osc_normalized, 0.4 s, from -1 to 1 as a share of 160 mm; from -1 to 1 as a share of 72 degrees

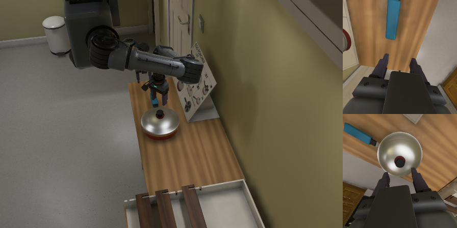R 274 -44 214, 0 0 -100, 65 -76 0, 62. L 234 243 132, 0 0 -100, -100 0 0, 60. Base. Camera 65 -1381 1428, 14 70 -70, 98 -21 -1

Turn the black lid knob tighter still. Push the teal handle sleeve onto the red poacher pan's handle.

done
